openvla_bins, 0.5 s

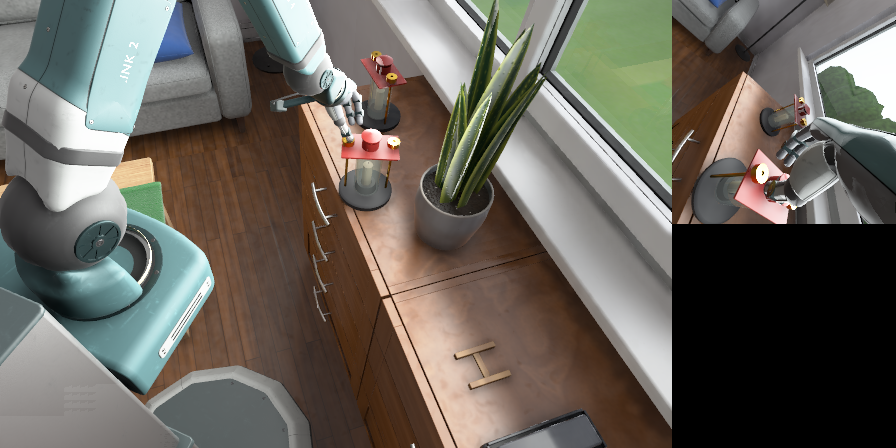R 31 -196 920, 30 62 72, 22 -78 58, 34, tips 15 22 125, 21 71 125, 4 71 125. Base. Camera 810, 3 -59 -80

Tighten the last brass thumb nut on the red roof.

127 130 127 124 128 112 90 128 128 128 128 128 128 128 128 128 128 128 128
